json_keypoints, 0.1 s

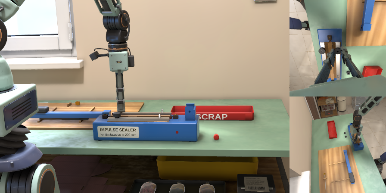R 418 -262 104, -1 1 -100, 97 23 0, 22. Base. Camera -1110 -613 504, 96 17 -23, 16 -99 -5
{"arm": {"points": [418.5, -263.0, 224.1, 397.3, -267.3, 104.2, 438.3, -257.4, 104.0]}, "base": [0.0, 0.0, 0.000]}

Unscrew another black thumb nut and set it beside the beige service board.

{"arm": {"points": [417.0, -264.0, 226.1, 403.4, -273.3, 106.0, 430.2, -251.5, 106.2]}}
